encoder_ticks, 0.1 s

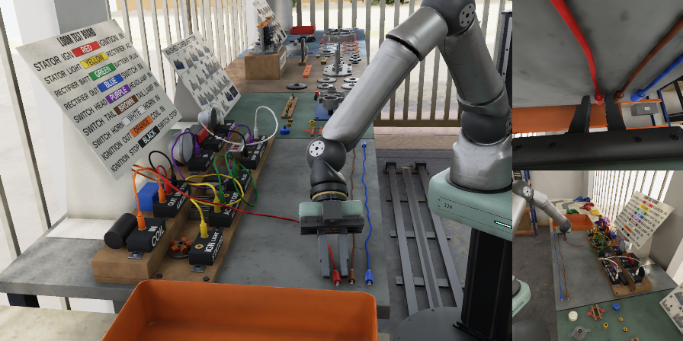R joints -6 36 -17 104 87 46 58, 662 59 16, 51 54 -67, -73 68 0, 19. Torso joints 424. Base. Camera 1241 560 527, -59 -71 -39, -75 65 -5
1977,2461,1852,3234,3043,2570,2713,19,424,0,0,2048

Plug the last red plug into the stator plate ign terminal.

1977,2461,1852,3234,3043,2570,2713,19,424,0,0,2048
